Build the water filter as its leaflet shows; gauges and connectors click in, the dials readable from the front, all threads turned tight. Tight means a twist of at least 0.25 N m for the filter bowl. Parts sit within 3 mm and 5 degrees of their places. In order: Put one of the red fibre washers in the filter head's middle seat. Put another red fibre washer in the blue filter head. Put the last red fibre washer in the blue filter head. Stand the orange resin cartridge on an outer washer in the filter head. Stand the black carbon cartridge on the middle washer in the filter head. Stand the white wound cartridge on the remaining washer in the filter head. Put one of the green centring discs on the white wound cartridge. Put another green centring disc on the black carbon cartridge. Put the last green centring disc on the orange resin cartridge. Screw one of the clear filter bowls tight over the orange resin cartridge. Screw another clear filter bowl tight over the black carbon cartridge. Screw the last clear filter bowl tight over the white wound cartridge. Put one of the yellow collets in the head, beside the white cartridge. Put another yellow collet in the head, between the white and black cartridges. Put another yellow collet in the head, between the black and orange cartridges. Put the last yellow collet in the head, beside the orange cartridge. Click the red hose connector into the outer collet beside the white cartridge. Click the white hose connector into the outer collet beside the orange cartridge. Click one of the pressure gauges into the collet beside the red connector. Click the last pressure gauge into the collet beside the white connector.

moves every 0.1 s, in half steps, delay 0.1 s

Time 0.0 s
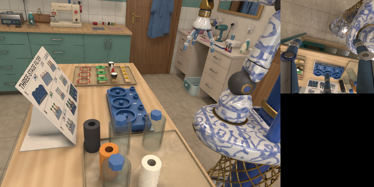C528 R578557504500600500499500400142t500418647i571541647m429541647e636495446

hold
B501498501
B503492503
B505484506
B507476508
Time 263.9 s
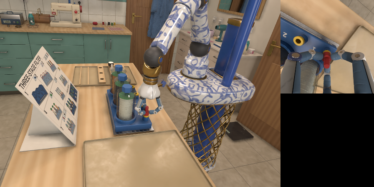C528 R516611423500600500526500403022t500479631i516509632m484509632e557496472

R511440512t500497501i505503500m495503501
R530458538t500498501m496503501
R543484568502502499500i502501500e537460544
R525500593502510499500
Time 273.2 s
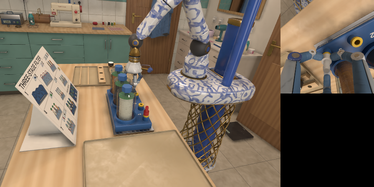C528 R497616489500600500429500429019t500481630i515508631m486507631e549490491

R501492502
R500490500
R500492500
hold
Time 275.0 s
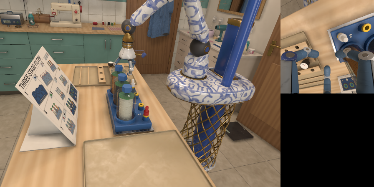C528 R484604507501600500448500414046t500468633i527516632m473515632e546489501

R427528596501466502500
R431528592501470502500
R438528583501472502500
R458532557499480503500
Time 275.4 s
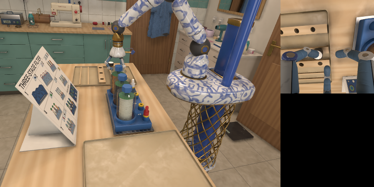C528 R469610526501600500470500405047t500468633i527516632m473515632e532498510

R478534530499490503500
R491522512
hold
R499500498501500502500
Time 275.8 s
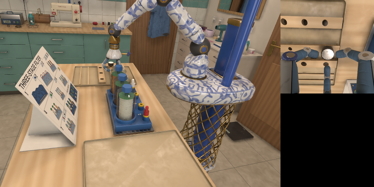C528 R466615530500600500474500403047t500468633i527516632m473515632e528501513

hold
R502502499
R502516499
R501532497
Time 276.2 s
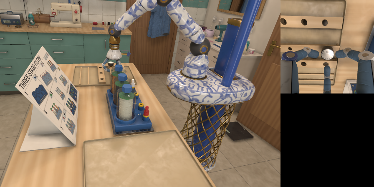C528 R466616530500600500474500403047t500468633i527516632m473515632e527502512

R501536497
R500530500
R501516502
hold
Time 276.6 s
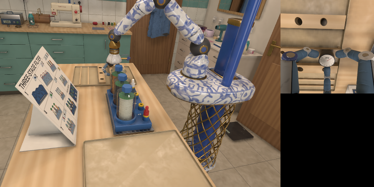C528 R466622530500600500474500403047t500468633i527516632m473515632e524505513

hold
Rt500502500i498499500m502499500
Rt500508500i496498500m504498500
Rt500509500
Rt500506500i496498501m504498501
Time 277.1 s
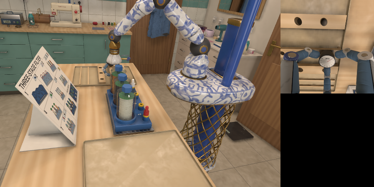C528 R466622530500600500474500403038t500474633i525514632m476514632e524505513

Rt500499500i496498501m504498501
Rt500499500i499499500m501500500
Rt500505497i493496496m506496496
Rt500511494i487492491m513493491
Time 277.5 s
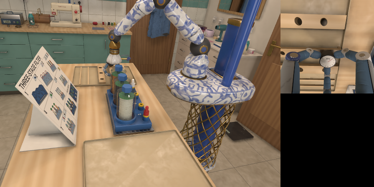C528 R466622530500600500474500403036t500474633i524513633m478513633e524504513

R500498500t500514492i482490488m517490488
R500482500
R501466497i484491490m515491490e515484490
R508452493t500510494i486493492m513493492
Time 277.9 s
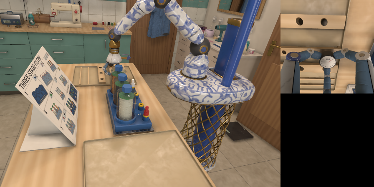C528 R466619530500600500474500403034t500476632i523513632m478512631e526503512

R520446482t500509496i488494494m511494494
R547452461t500508496i489494494m510494494
R573462438t500509495i488493493m511493493
R589468425500500500500t500510494i486492492m513492492
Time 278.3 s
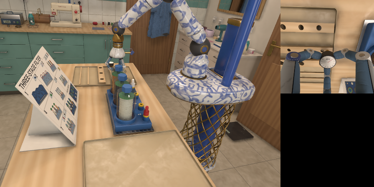C528 R476609522499600500474500403034t500476632i523513632m478512631e537493508

R593472423499498503500t500512494i485491491m515491491
R594472422497498504500t500512493i484491490m515491490
R594474422497498504500
R592482418498498505500
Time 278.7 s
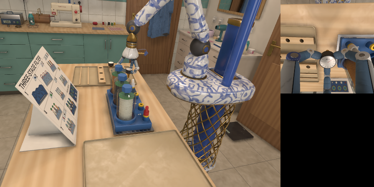C528 R495603505495600499475498403034t500476632i523513632m478512631e556483506

R589492411498498505500
R569498400497498504500
R547500389497498504500t500511494i486492491m514492492
R538500380498498505500t500512493i484491490m515491490
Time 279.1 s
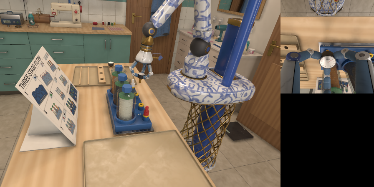C528 R510602484491600498476496403034t500476632i523513632m478512631e568479504

R535498379498498505500
R531498381497500504500e513508452
R525500382497500504500
R499500389
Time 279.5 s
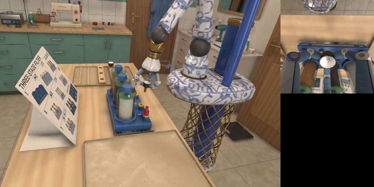C528 R516602458487599498477495403034t500476632i523513632m478512631e570481494

R471504409496498502500
R463516440
R474526469
R487518489
